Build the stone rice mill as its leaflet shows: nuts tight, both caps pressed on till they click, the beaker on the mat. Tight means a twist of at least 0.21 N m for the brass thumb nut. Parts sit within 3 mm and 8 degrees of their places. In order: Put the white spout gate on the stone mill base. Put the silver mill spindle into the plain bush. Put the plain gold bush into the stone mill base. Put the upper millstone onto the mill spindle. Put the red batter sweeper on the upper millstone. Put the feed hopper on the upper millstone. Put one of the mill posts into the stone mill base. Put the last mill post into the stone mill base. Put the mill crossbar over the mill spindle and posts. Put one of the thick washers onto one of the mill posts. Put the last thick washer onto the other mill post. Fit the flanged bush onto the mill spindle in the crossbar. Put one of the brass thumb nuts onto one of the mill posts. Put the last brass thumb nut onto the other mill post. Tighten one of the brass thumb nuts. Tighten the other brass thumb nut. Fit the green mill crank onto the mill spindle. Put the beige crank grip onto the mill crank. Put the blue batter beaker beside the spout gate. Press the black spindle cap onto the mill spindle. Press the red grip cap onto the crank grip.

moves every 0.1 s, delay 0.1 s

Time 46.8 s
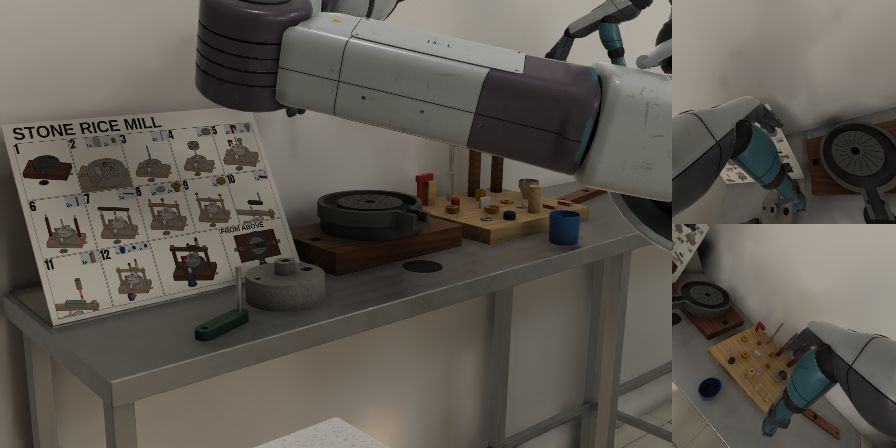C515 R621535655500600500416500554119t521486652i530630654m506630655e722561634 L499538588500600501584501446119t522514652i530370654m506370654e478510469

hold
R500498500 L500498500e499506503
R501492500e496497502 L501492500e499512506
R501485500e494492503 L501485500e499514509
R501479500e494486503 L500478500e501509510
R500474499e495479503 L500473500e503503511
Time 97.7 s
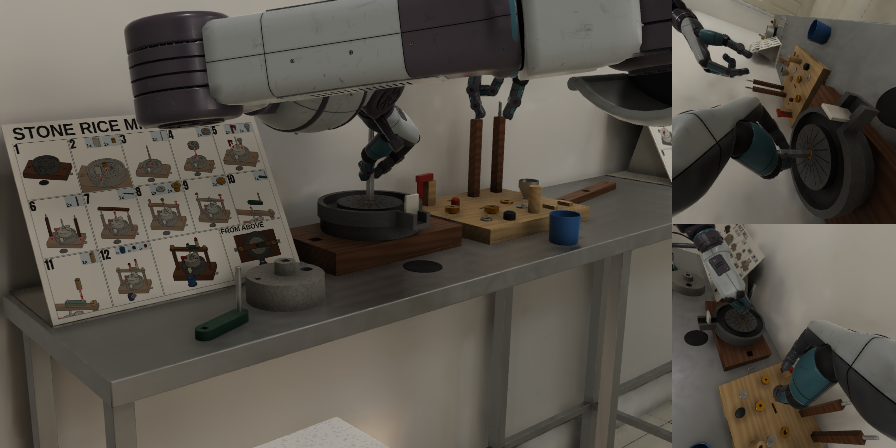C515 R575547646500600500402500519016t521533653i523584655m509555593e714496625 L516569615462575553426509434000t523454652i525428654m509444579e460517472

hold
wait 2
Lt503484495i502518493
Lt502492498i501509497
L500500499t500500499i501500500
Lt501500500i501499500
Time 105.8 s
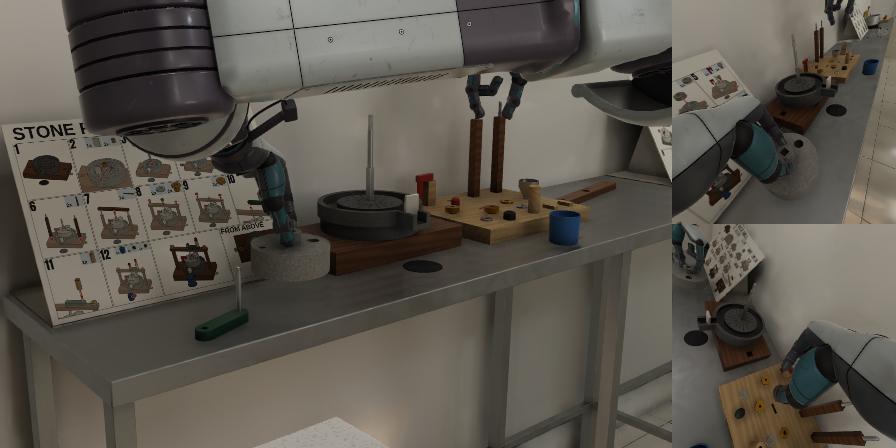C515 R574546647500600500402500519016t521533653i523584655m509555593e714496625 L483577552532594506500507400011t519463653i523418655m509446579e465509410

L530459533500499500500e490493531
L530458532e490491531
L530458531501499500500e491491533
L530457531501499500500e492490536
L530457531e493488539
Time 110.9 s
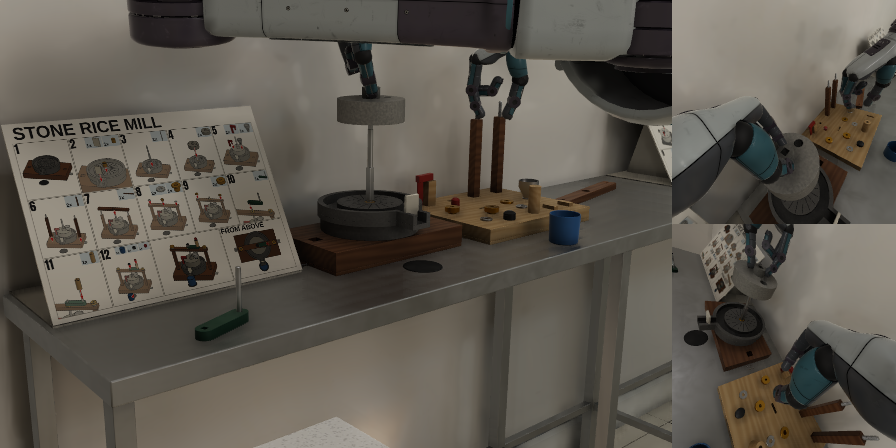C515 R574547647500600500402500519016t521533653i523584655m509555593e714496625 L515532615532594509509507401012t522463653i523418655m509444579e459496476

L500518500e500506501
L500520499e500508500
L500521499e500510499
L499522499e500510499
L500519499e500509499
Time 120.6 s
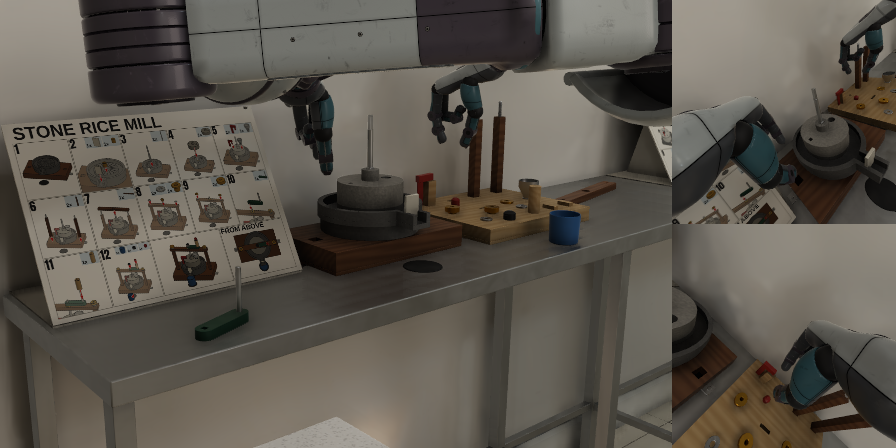C515 R556563663498599511423491563016t521533653i523584655m509555593e694502633 L493558589515595527525522406026t522474653i522409655m509446593e458508439

R480518516505515501500 L479487450506490508500
R484517513504512501500 L480487452506490508500
R488521510504509501500 L482488457506491507500
R494520507503506500500 L485491465505492506500
R497518503 L488493472504494504500
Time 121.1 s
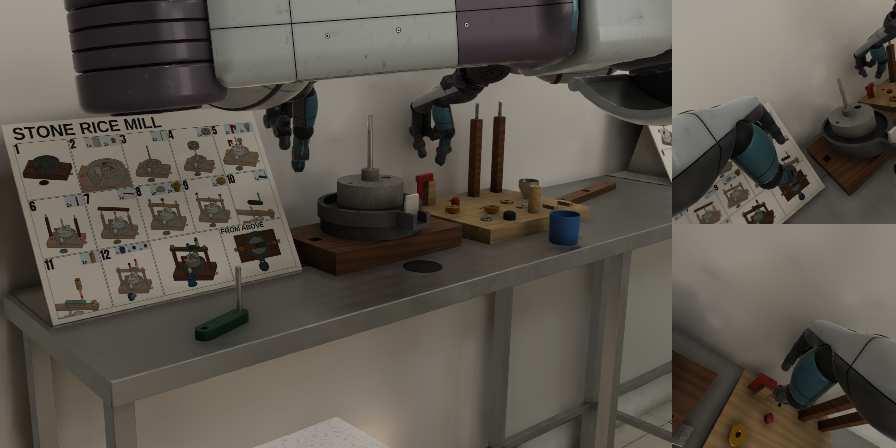C515 R547572671500598518441485579016t521533653i523584655m509555593e679508636 L482551565497592538537537415026t522474653i522409655m509446593e465506409

R500512501 L492496480502496503500
R500507500 L494497486501497502500
R500503500
hold
L499500500
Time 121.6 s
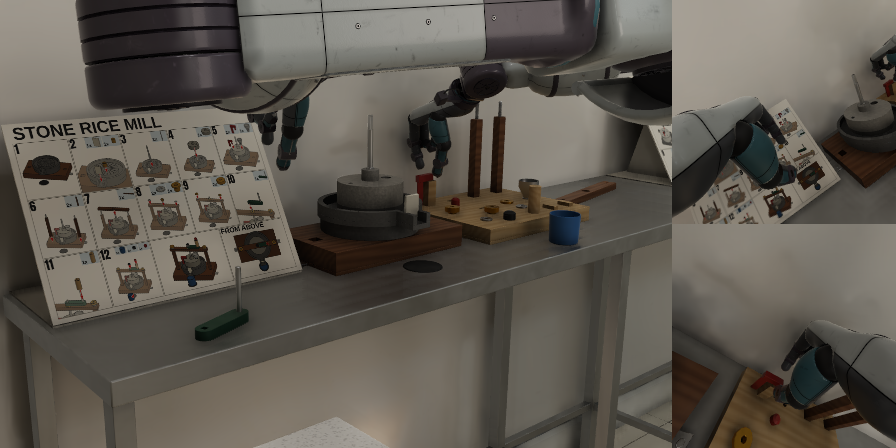C515 R546578671501598520442484580016t521533653i523584655m509555593e677511636 L478549555489590542541542419026t522474653i522409655m509446593e470504398

hold
hold
R501500500
hold
hold
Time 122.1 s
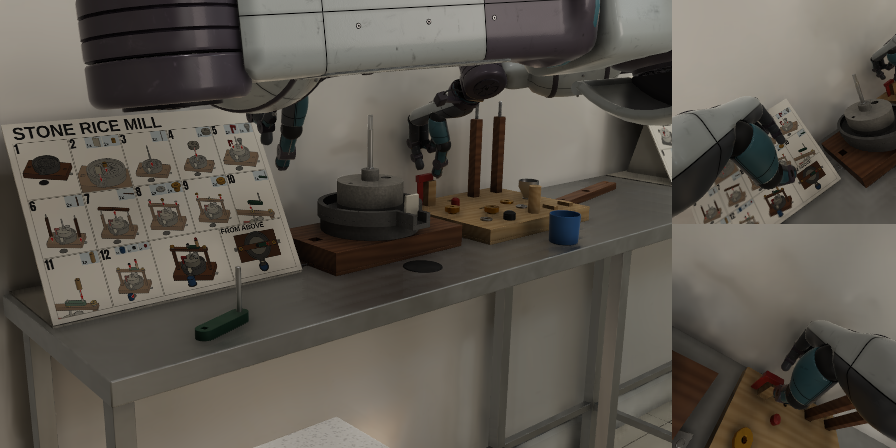C515 R546578672501598520442484580016t521533653i523584655m509555593e677511636 L477549555489590542541542419026t522474653i522409655m509446593e470504398

R500505500t501502500i500499500
R500508500t500505500i500496500
R500509500
R500505501t500505500i500496500
Rt500505500i500495500
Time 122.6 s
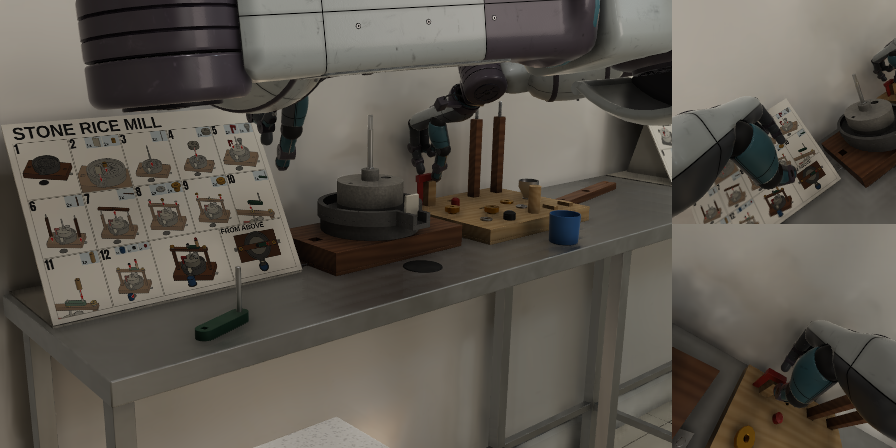C515 R546581672501598520442484580011t521536653i523581655m509555593e677512636 L477549555489590541541542419026t522474653i522409655m509446593e470504398

R500501500
Rt500504500i501495500
Rt500504500i501495500
Rt500504500i501495500
Rt500505500i500495500
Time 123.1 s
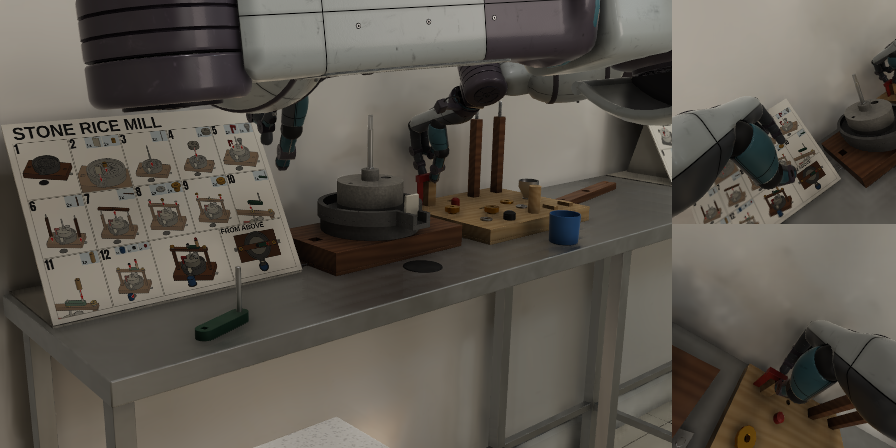C515 R546581672501598520442484580002t521542653i524574655m509555593e677512636 L477549555489590542541542419026t522474653i522409655m509446593e470504398

Rt500503499i500497499
Rt501508497i501493497m500500497
Rt501512495i502488495m500499496
Rt501514495i502487495
Rm500500496
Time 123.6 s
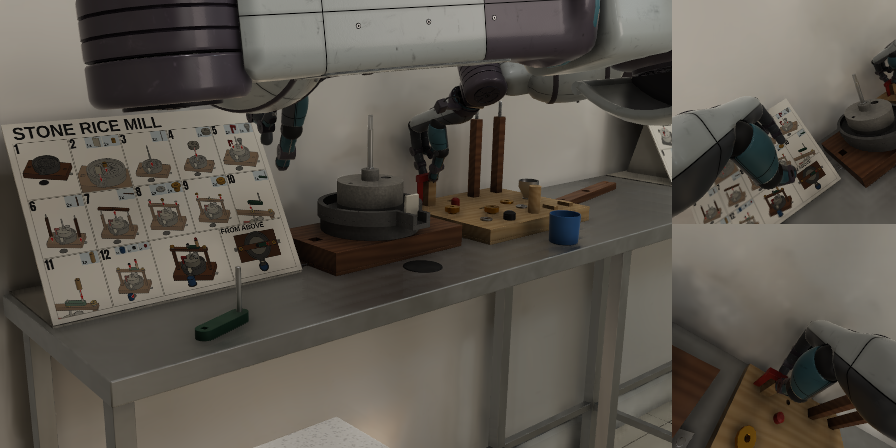C515 R546581672501598520442484580000t521544653i524572654m509554591e677512636 L477549555489590541541542419026t522474653i522409655m509446593e470504398

Rt502513496i502488496m500500496
Rm500500496
R500494500m500500496e499493501
R500483499
R500477492m500500496
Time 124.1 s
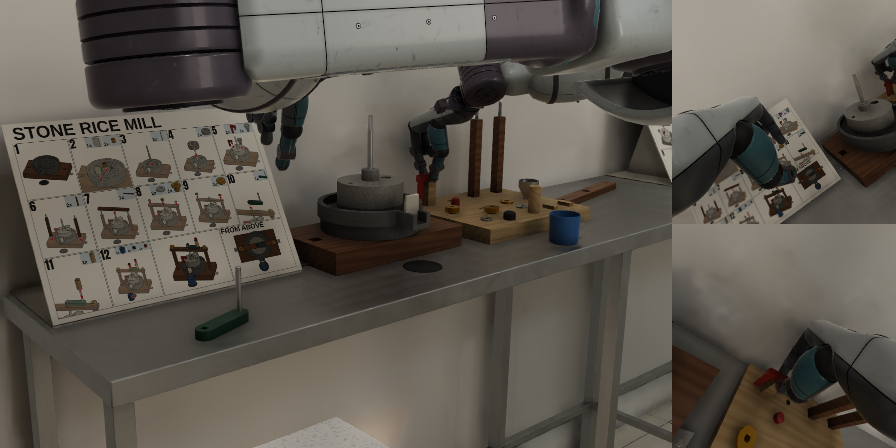C515 R546581672501598520442484580000t521545653i524571654m509554585e677512636 L477549555489590541541542419026t522474653i522409655m509446593e470504398

R502480480
R503486465m500500496
R504489453e503495500
R504491444e500496500
R504490441m500502499e498496501
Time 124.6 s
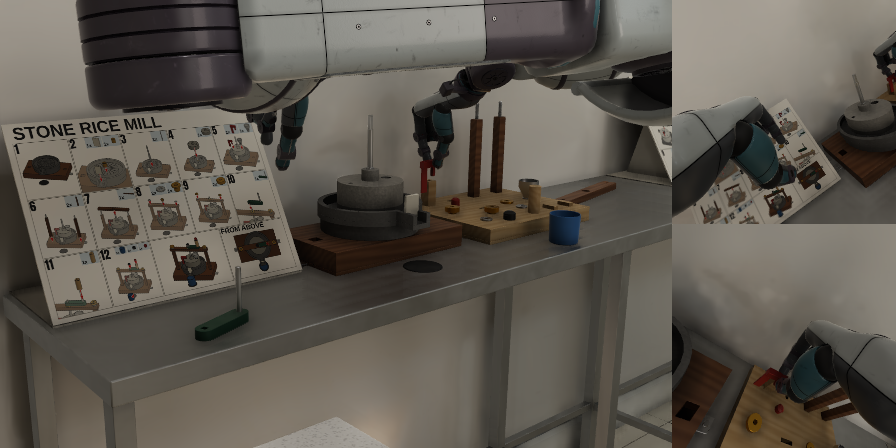C515 R548572660500598520442484580000t521545653i524571654m509554580e679508636 L478549555489590542541542419026t522474653i522409655m509446593e470504398

R504491439499500500500e494499501
R504491440e491499502
R504491440e486499502
R504491440e482500503
R504491439e476500503
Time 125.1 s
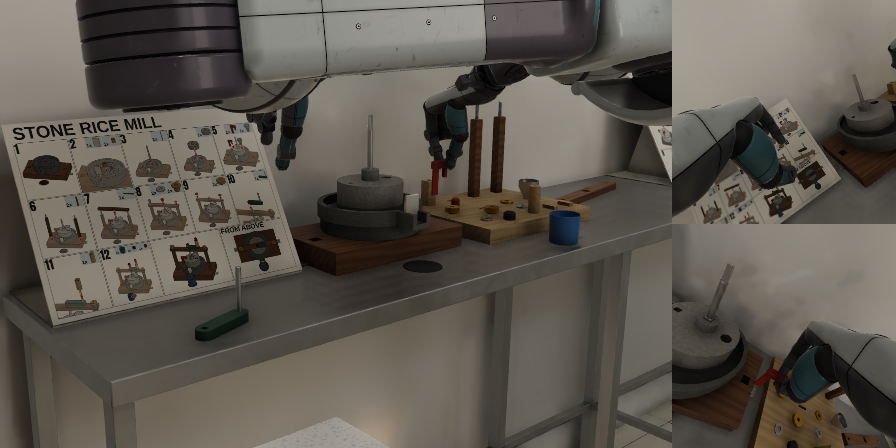C515 R550567630499598520443483580000t521545653i524571654m509556579e676508637 L478549555489590541541542419026t522474653i522409655m509446593e470504398

R504491439e471501503
R504490440e467499503
R504490440e461501502
R502491441499500500500e456502500
R500491443e450500498
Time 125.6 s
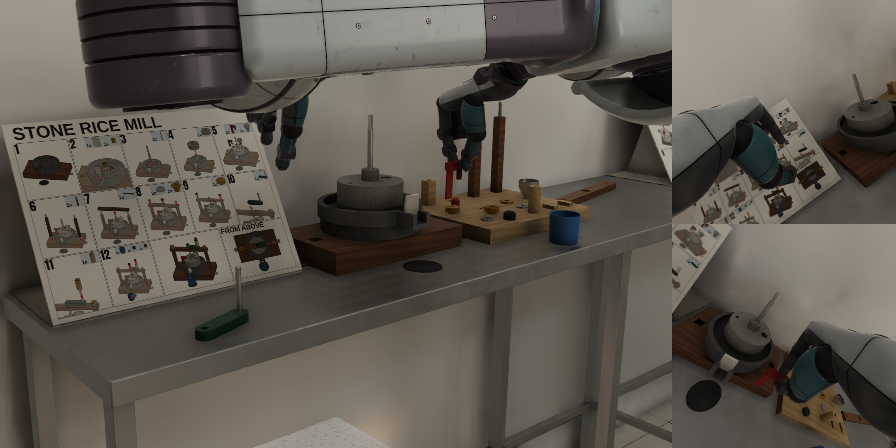C515 R553562601499598520443483580000t521545653i524571654m509556579e663508638 L478549555489590541541542419026t522474653i522409655m509446593e470504398

R492493449e443485497
R481496455e435471494
R470497468e438461491
R465498481e448458489
R464498500e467454490
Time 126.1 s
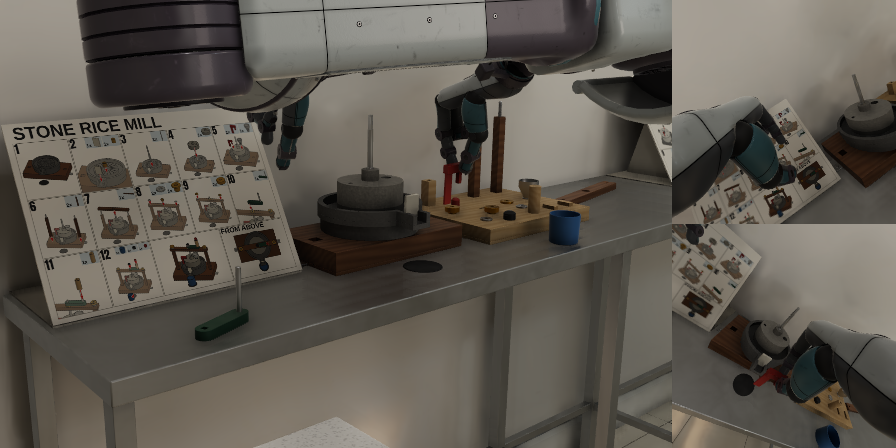C515 R548559577498598519443483580000t521545653i524571654m509556579e635499636 L478549555489590541541542419026t522474653i522409655m509446593e470504398

R462497517499500500500e485466494
R460495531e498482498
R458497537499500501500e499496499
R456496541e498499499
R455497541e496501499
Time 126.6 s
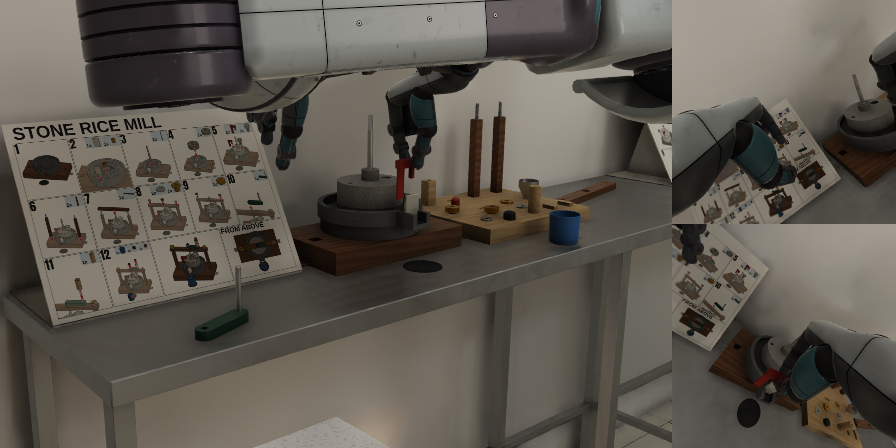C515 R528558585500598519443484581000t521545653i524571654m509556579e625485632 L478549555489590541541542419026t522474653i522409655m509446593e470504398

R458496538e496509500
R463497533
R471500527
R479501521
R487507513
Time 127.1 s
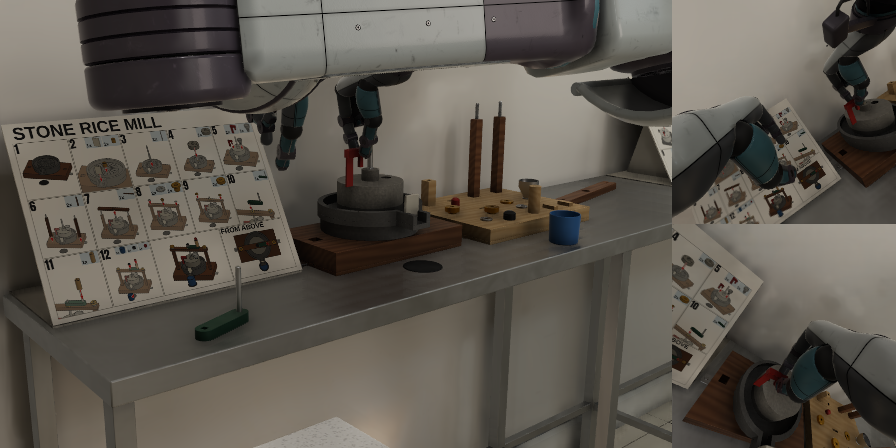C515 R510557601500598519443485581000t521545653i524571654m509556579e622488632 L477549555489590541541542419026t522474653i522409655m509446593e470504398

R494511506
R498512502
R500509501
R500506500500500501500
Re500499500
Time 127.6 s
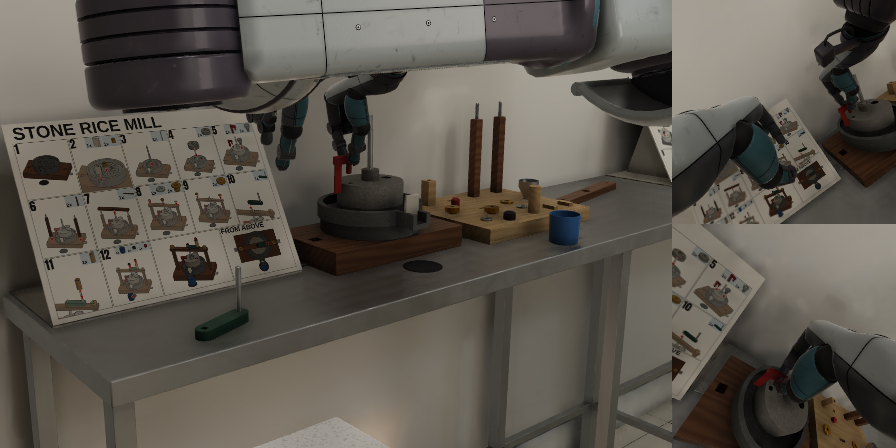C515 R505561606499598519443484580000t521545653i524571654m509556579e621492632 L477549555489590541541542419026t522474653i522409655m509446593e470504398

R500502500
hold
hold
hold
R501501501499501499500
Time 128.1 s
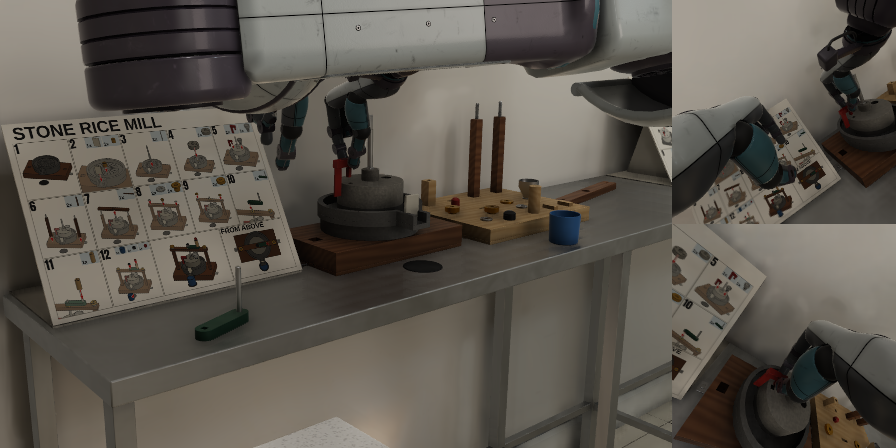C515 R505562605498598519443484580000t521545653i524571654m509556579e621492632 L477549555489590542541542419026t522474653i522409655m509446593e470504398

R501502502497502499500
R501502502496503499500
R501501502497502499500
R501500501499501499500t503513496
hold
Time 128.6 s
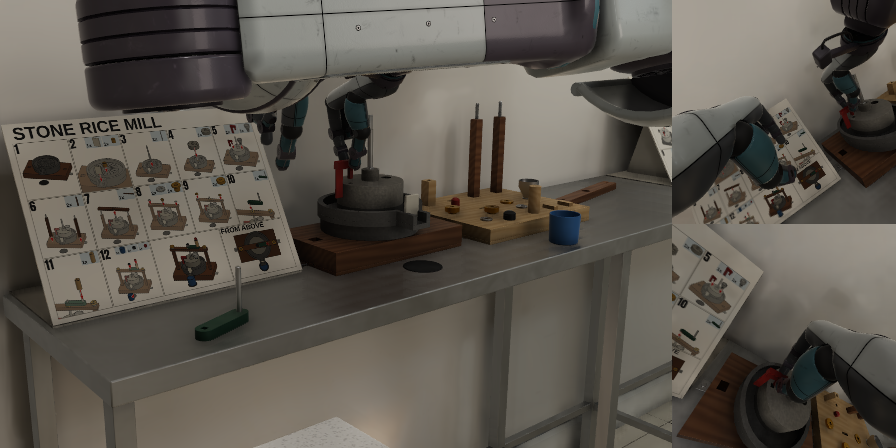C515 R505563606500599515445488583000t521545653i524571654m509556579e621493632 L477549555489590541541542419026t522474653i522409655m509446593e470504398

R500500499
hold
hold
R500501500
R500503501499500500500
R500504501
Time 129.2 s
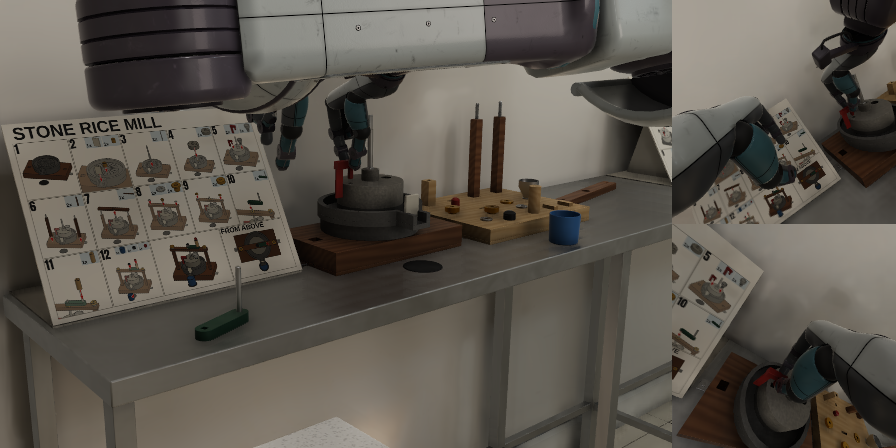C515 R506563606501599515445488583000t522545653i524571654m509556579e621493632 L477549555489590541541542419026t522474653i522409655m509446593e470504398

R500504501
R499503500
R500504500
R500504500
R500504500
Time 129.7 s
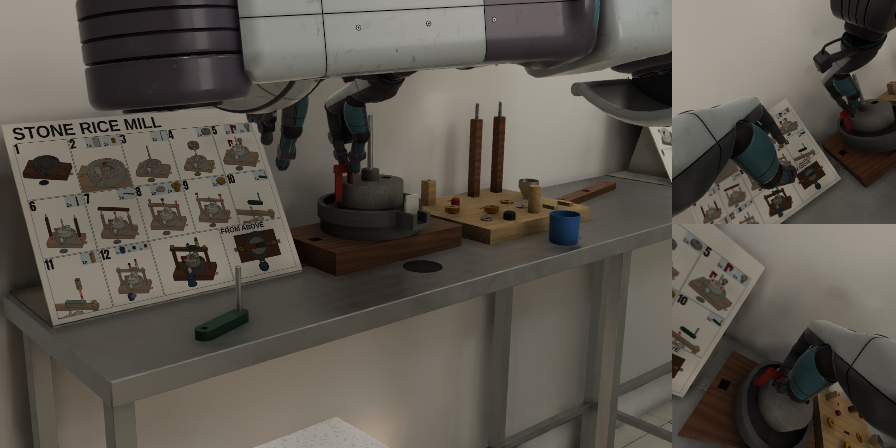C515 R505565606501599514445489583000t522545653i524571654m509556579e621494632 L477549555489590541541542419026t522474653i522409655m509446593e470504398

R500504500
R500505500
R500506500
R500507500
R500506500
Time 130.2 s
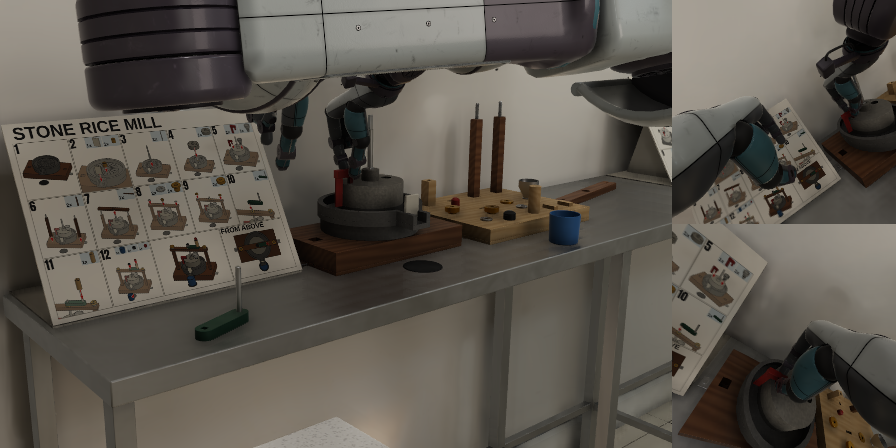C515 R505567606501599514445489583000t522545653i524571654m509556579e621495632 L477549555489590541541542419026t522474653i522409655m509446593e470504398

hold
hold
R500500500
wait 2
R500499500t501507498i501494498
Rt501500500i500499500e499495499
Rt500499500i500501500
R500499500
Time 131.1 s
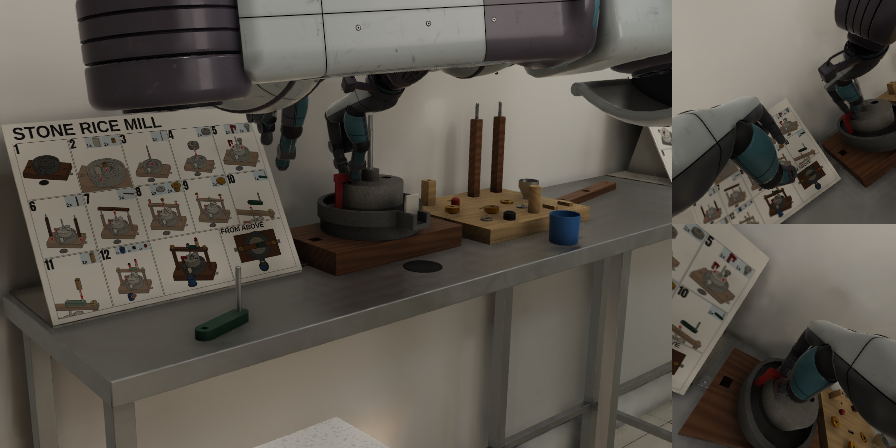C515 R505569606501599514445489583000t522544653i524572654m509556579e620496632 L477549555489590541541542419026t522474653i522409655m509446593e470504398

Rt500499500i500501500
Ri500501500
Rt500495500i499505500m500500501
Rt500490500i499510500m500501504
Rt500491500i499508500m500498508
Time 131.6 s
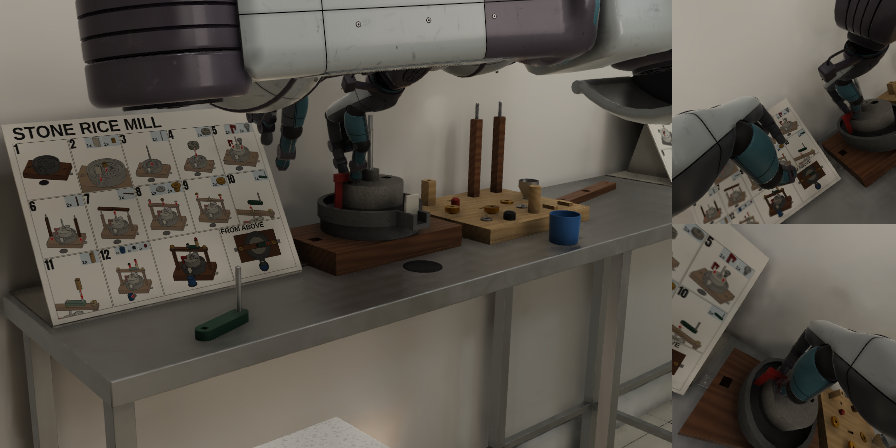C515 R505569606501599514445489583004t522541653i524574654m509556579e620495632 L477549555489590541541542419026t522474653i522409655m509446593e470504398

Ri499505500m500498510
Rt500499500i499500500m499499506
R500494499t500498500i500503500m499501504
R500485497t500494500i499506500m500500503
R507483492t500491500i499510500m500500503
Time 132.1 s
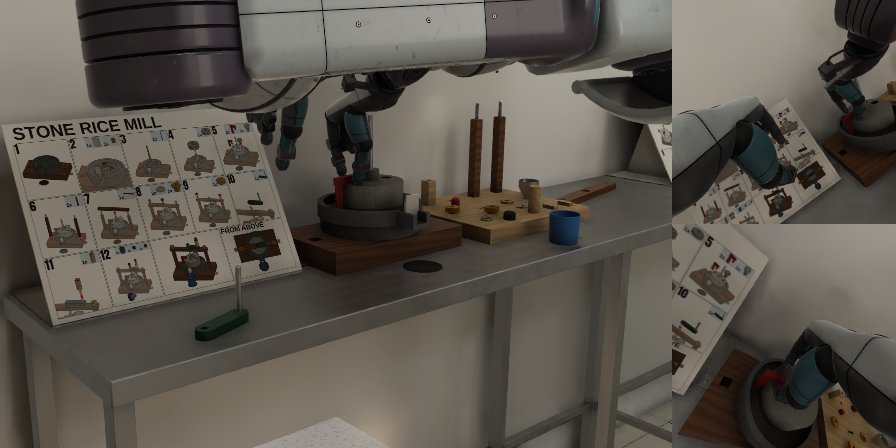C515 R506568606501599514445489583015t521533653i523583655m508555589e620495632 L477549555489590541541542419026t522474653i522409655m509446593e470504398

R519490486499499500500t500489500i499511500
R534498480499499501500t500491500i499508500m500500502e522498507
R545501475498498502500e529499508
R551503471498498502500e531501508
R552503470498498501500e532503508
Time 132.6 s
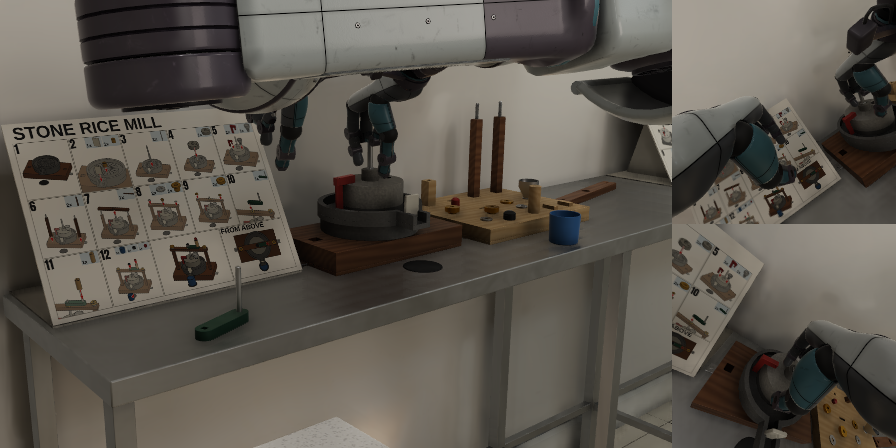C515 R517564598499599513444489582034t521520653i522596655m509555593e628493634 L477549555489590542541542419026t522474653i522409655m509446593e470504398

R550504472498498500500e530504507
R547504476498498500500e530504506 L500500500
R544506490498498500500e539504507
R541505511498498501500e553503505
R539507532497499501500e568503503
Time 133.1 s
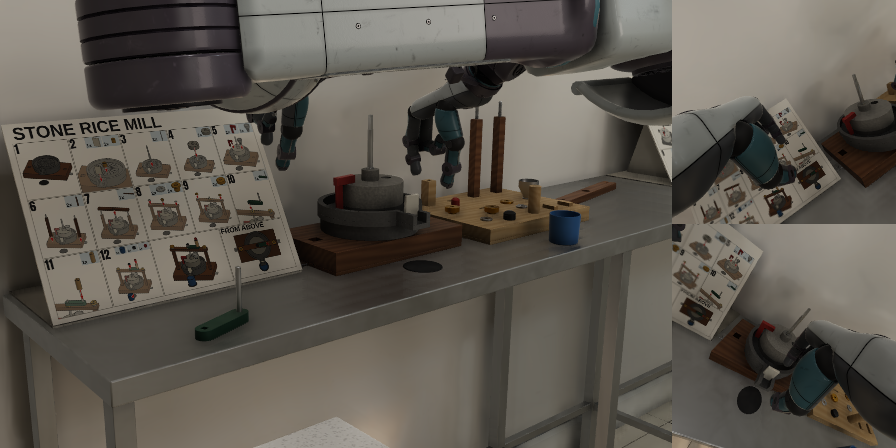C515 R541565586495599510441489580035t521520653i521596655m509555593e644495637 L477549555489590542541542419026t522474653i522409655m509446593e470504398

R535507546497498501500e576502499
R533508552e578502496
R531507554498498501500e576502491
R530507553498498502500e572503487
R530507554498498502500e567503484
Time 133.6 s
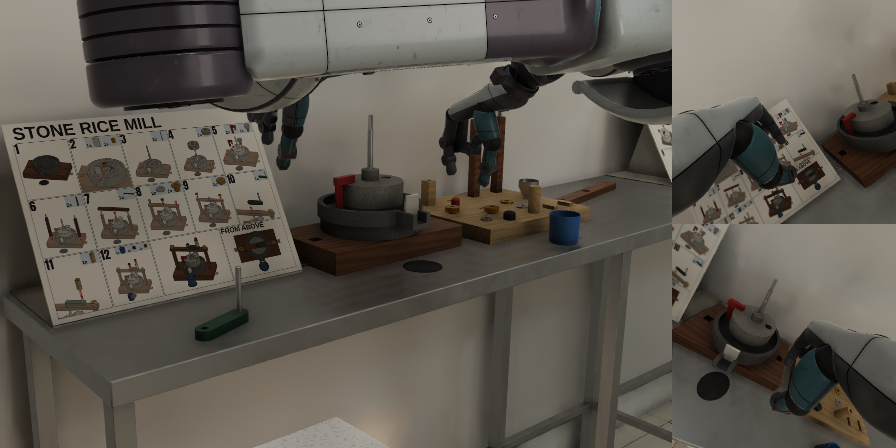C515 R558569607494600506439491579035t521520653i521596655m509555593e680496636 L478549555489590542541542419026t522474653i522409655m509446593e470504398

R531506554498498502500e559503481
R531506555498498502500e555503480
R531507554498498502500e548503480
R531507554498498502500e542501481
R530507553499498502500e536502482
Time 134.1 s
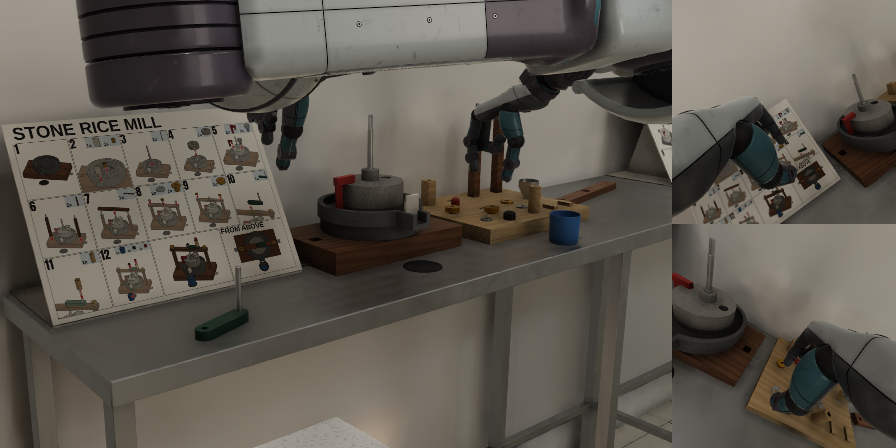C515 R571572631491600502436493577035t521520653i521596655m509555593e709498628 L478549555489590542541542419026t522474653i522409655m509446593e470504398

R530507553499498502500e532503483
R530506553498498502500e526502485
R531507554498498502500e522501487
R530507554498498502500e516501490
R530507554499498502500e513499492
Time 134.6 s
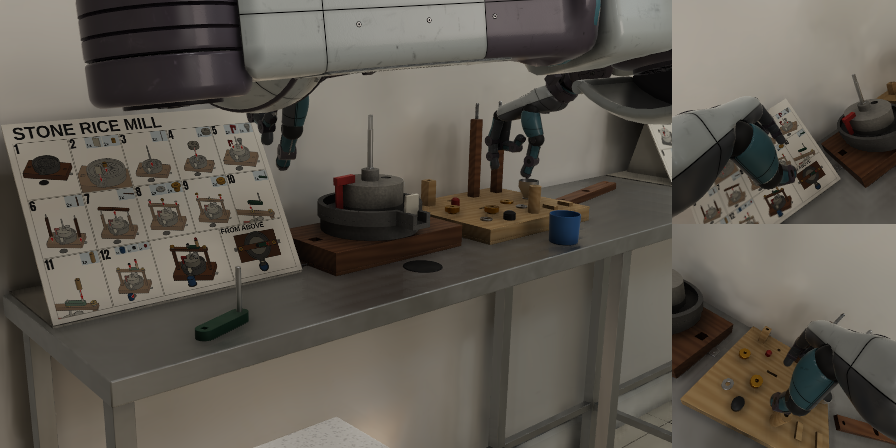C515 R587576661488599498433493574035t521520653i521596655m509555593e723498620 L478549555489590542541542419026t522474653i522409655m509446593e470504398

R529507551499498502500
R528507547499499502500
R522507539499499502500
R516510528
R509514516
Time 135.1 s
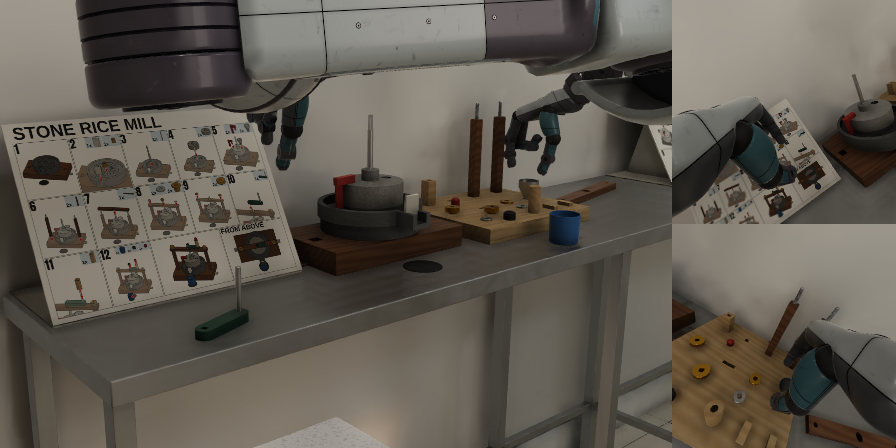C515 R601579685485599495431493572035t521520653i521596655m509555593e727499618 L478549555489590542541542419026t522474653i522409655m509446593e470504398

R504516507500500500500
R501514502
R500509500
R500504500
hold
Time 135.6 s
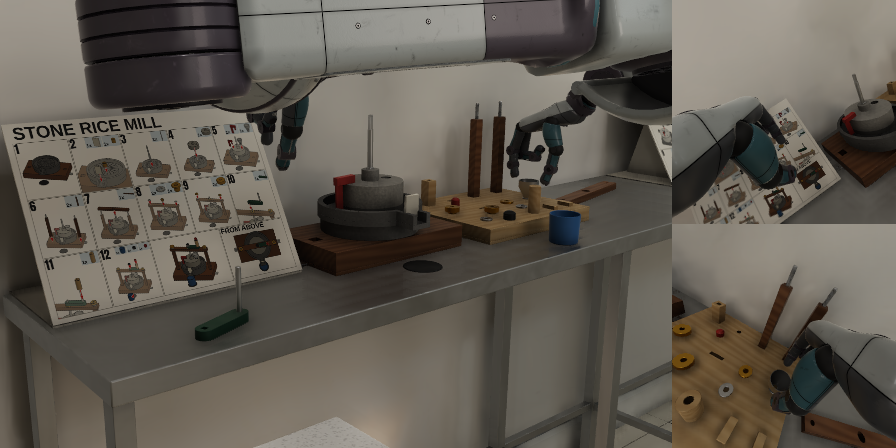C515 R603586689485599494431493572035t521520653i521596655m509555593e725501619 L478549555489590541541542419026t522474653i522409655m509446593e470504398

R500501499
hold
hold
hold
R500505500t500504500i500498500
R500509500t500507500i500495500
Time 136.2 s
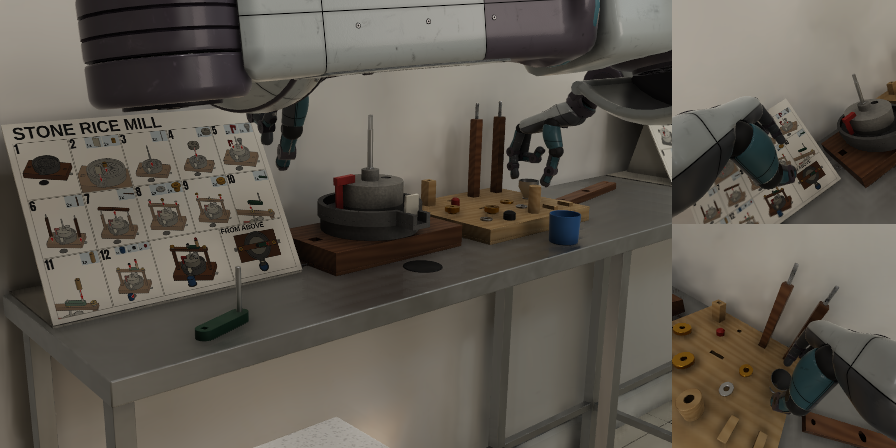C515 R603586689485599495431493572035t521520653i521596655m509555593e725501619 L478549555489590541541542419026t522474653i522409655m509446593e470504398

R500510500t500506500
R500507500t500504500i501495500
Rt500503500i501495500
Rt500503500i501495500
Rt500503500i500495500
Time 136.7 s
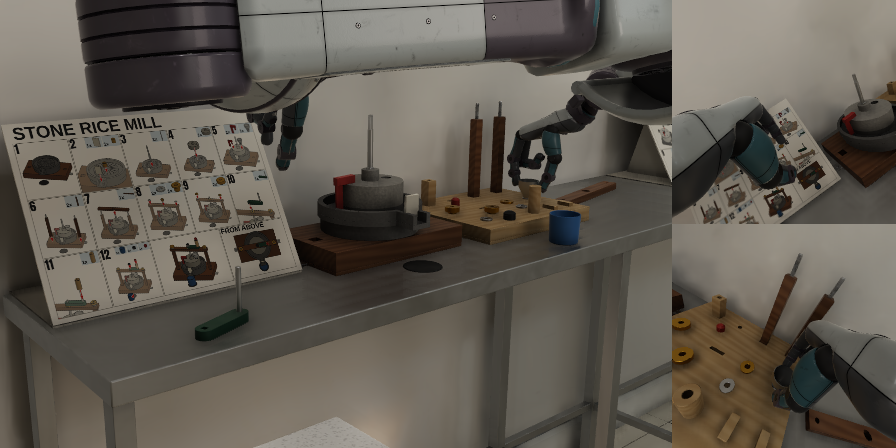C515 R603590689485599494431493572026t521526653i522590655m509555593e725502619 L478549555489590541541542419026t522474653i522409655m509446593e470504398

R500500500t500504500i499500500
Rt500505499i500495499m500500499
Rt501511498i502488498m500499496
Rt501516497i503482496
Rt501516497m500500496
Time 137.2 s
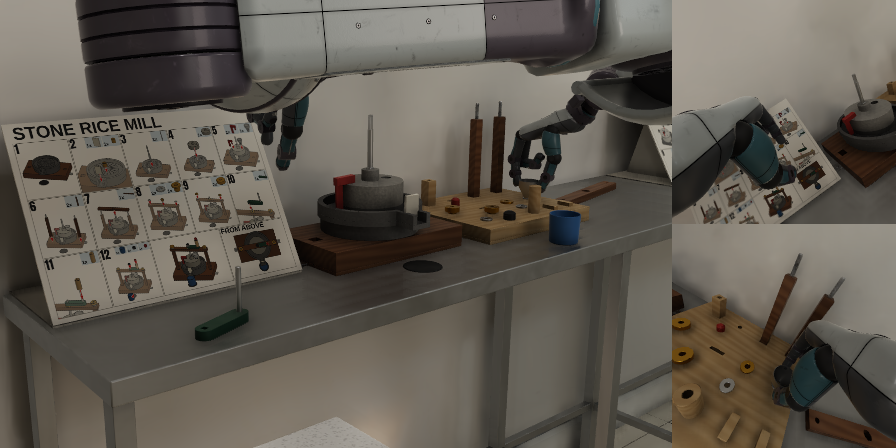C515 R603590689485599495431493572022t522529653i522587655m509555592e725502619 L478549555489590541541542419026t522474653i522409655m509446593e470504398

Rt501518496i502482496m500500496
Rm500500496
Rm500500496
R500494500m500500496
R499484499e502493499
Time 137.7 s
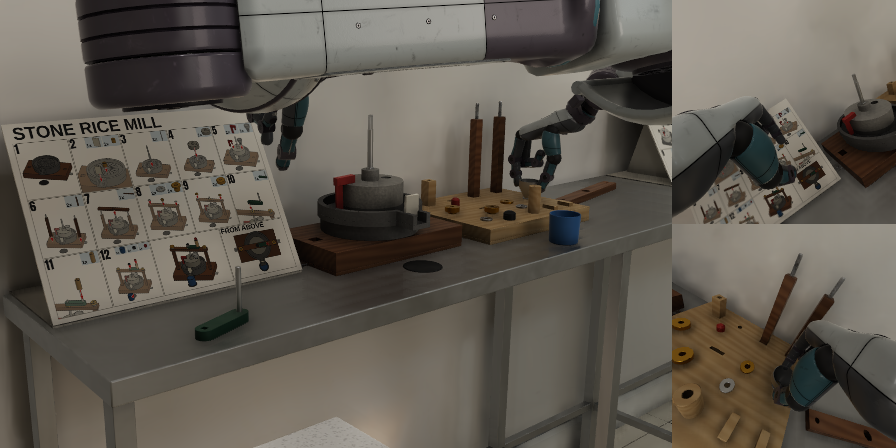C515 R603590689484599495431493572020t521529653i522586655m509554585e725502619 L478549555489590541541542419026t522474653i522409655m509446593e470504398

R493478494m500500496
R484479486
R474483477500501499500
R464484471m500501498
R458484466500501500500
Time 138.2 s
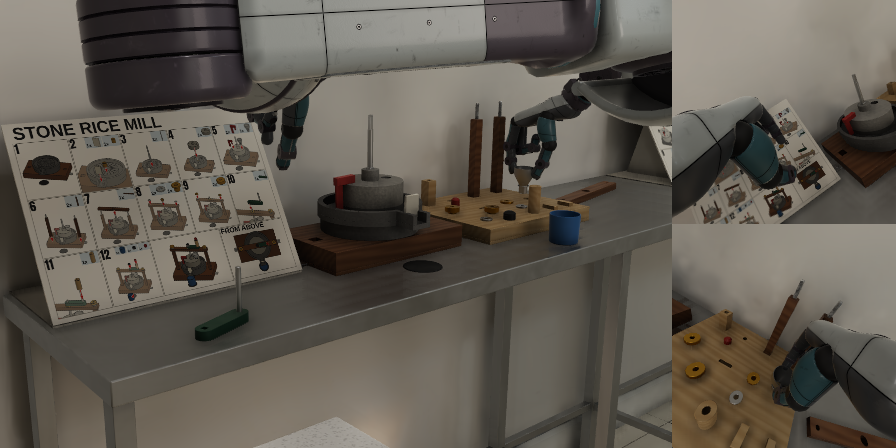C515 R598581684485599495431493572020t521529653i522586655m509554580e724499619 L478549555489590542541542419026t522474653i522409655m509446593e470504398

R457484465500501500500e480494512
R457484464e477492513
R457484464500501500500e473493514
R456484464499501500500e472496514
R457485464499501500500e467495515
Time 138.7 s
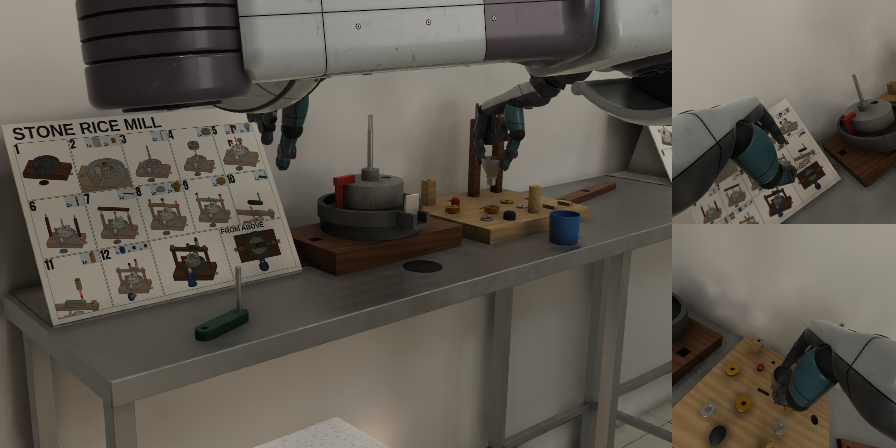C515 R577573667485599495433493573021t521529653i522586655m509555579e714497625 L478549555489590541541542419026t522474653i522409655m509446593e470504398

R456484464500501500500e465494515
R457485464e464493514
R456482464500501500500e459492514
R457484464e458492513
R457486463500501500500e454493512
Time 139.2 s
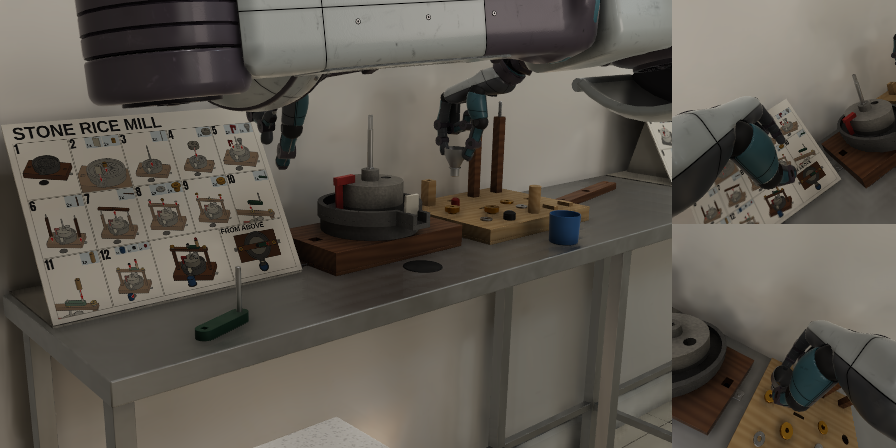C515 R555565649484599495434493575021t521529653i522586655m509555579e697493632 L478548555489590542541542419026t522474653i522409655m509446593e470504398

R456481465500501500500e453489510
R458485464500501500500e452492509
R458484465500501500500e452492507 Le500499500
R462486467500501500500e453493504
R466484473e460490502
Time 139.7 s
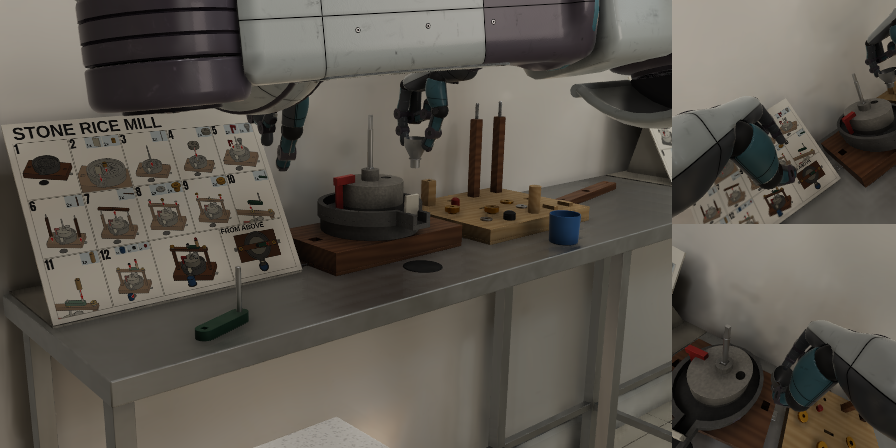C515 R535558631485599495436494576021t521529653i522586655m509555579e674490637 L478550555490591541541542419026t522474653i522409655m509446593e470505398

R476494479e469495501 L501502500500500500500
R482499485500501500500e477500501
R488501491e484500500
R495509495
R500512499
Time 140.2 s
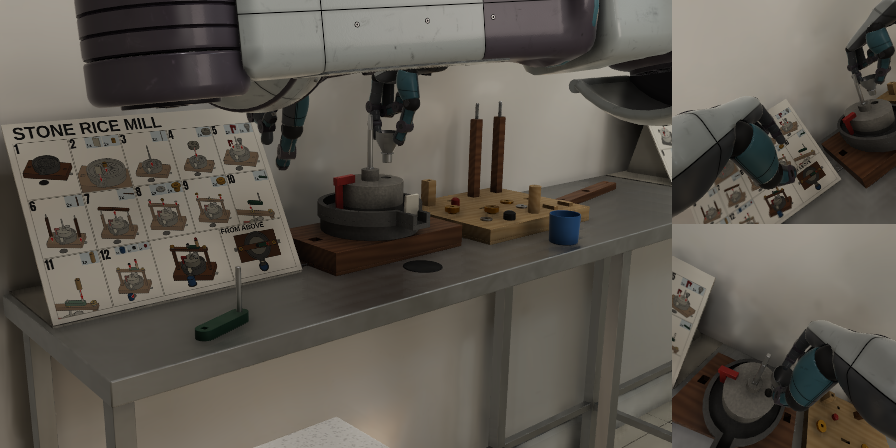C515 R523554621485599496437494577021t521529653i522586655m509555579e659487638 L478549556489590542541542419026t522474653i522409655m509446593e470504398

R501509500
R500504501 L500500500
R500502500
R500502500
R500502500
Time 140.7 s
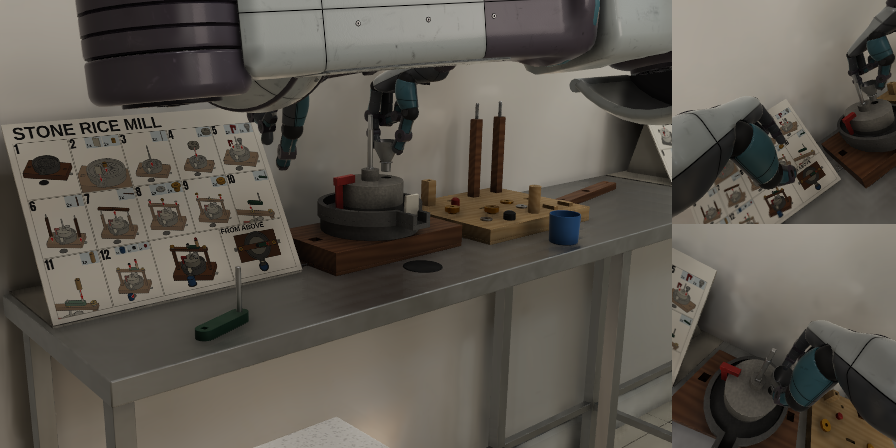C515 R522558620485599496437494577021t521529653i522586655m509555579e658489638 L478549556489590542541542419026t522474653i522409655m509446593e470504398

hold
hold
hold
R500501500499500500500
R500503500498500500500
R501504501
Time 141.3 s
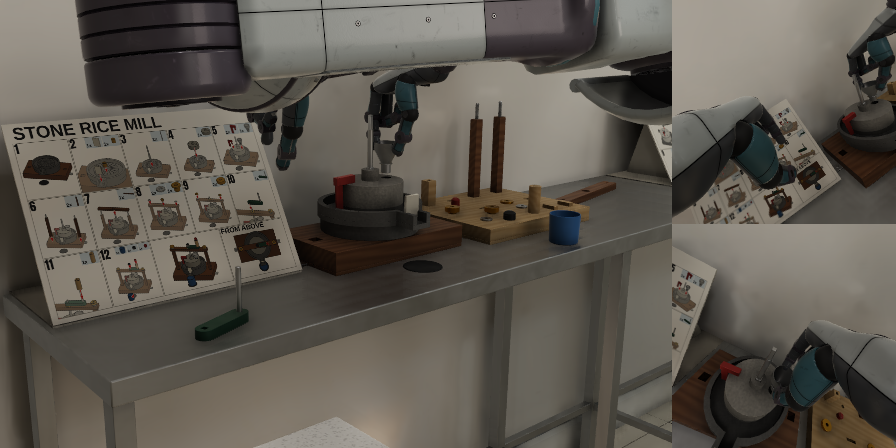C515 R522559620485599495437494577021t521529653i522586655m509555579e658490638 L478549555489590542541542419026t522474653i522409655m509446593e470504398

R501504500499500500500
R500504500
R500504500
R500503500
R500503500
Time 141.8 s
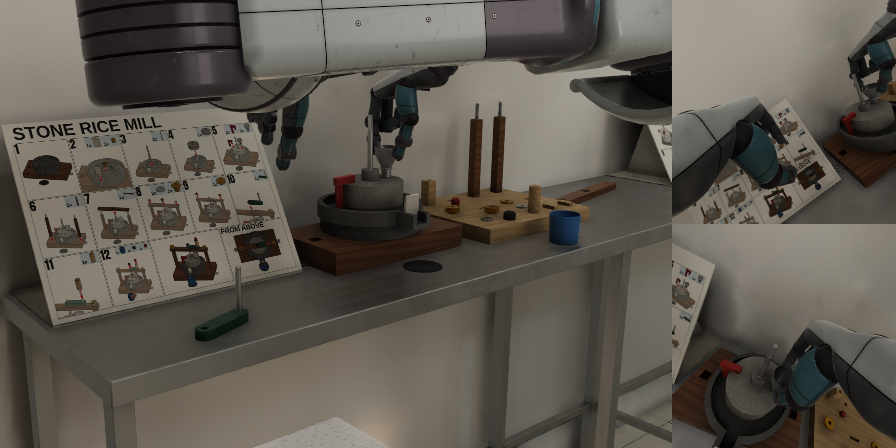C515 R523561620485599494437495577021t521529653i522586655m509555579e658491638 L478549555489590542541542419026t522474653i522409655m509446593e470504398

R500504500
R500505500
R500506500
R500506500
R500506500
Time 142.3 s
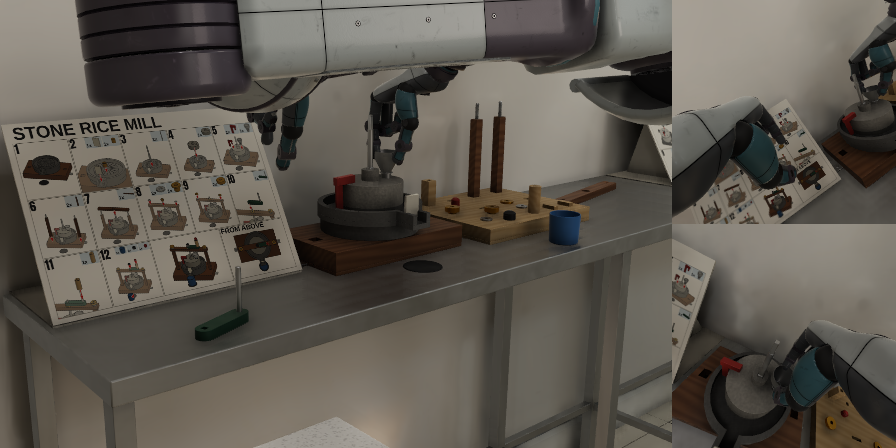C515 R523563620485599494437495577021t521529653i522586655m509555579e658493638 L478549555489590542541542419026t522474653i522409655m509446593e470504398

R500505500e499499500
hold
R500501500
hold
hold
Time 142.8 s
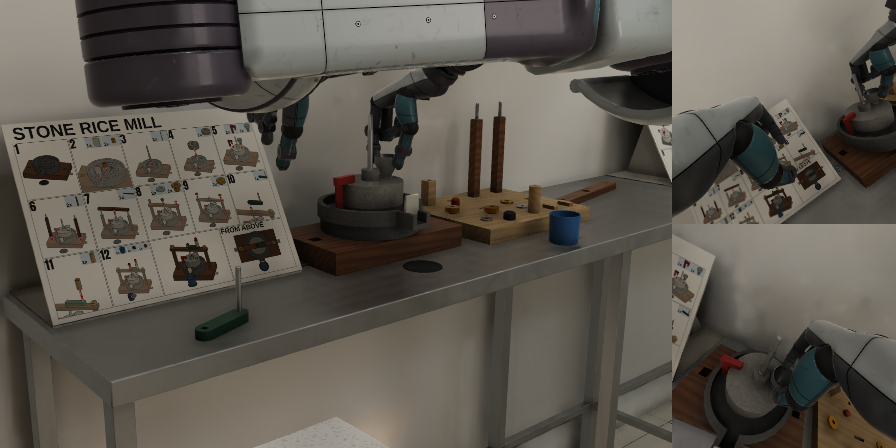C515 R523565620485599494437495577021t521529653i522586655m509555579e658493638 L478549555489590542541542419026t522474653i522409655m509446593e470504398

R500500500t500509498i501491498
Rt499500500i500499500
R500499500t500499500i500501500
hold
Rt500499500i500501500
Ri500501500
Rt500495500i499505500m500500501
Rt500492500i499508500m500499507
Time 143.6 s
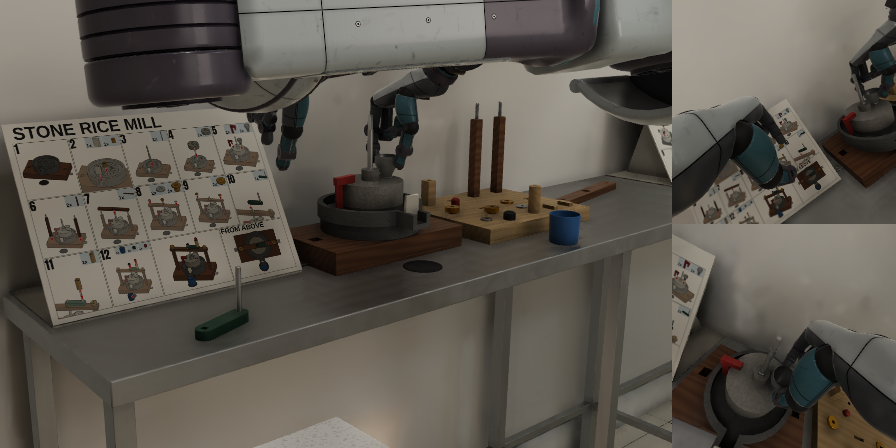C515 R523565620485599494437495577025t521527653i522588655m509555579e658493638 L478549555489590542541542419026t522474653i522409655m509446593e470504398

Rt500493500m500500507
Rt500496500m500500507
Rm500500507
R501494501t500502500i500498500m500500506
R503484502501499500500m500500505
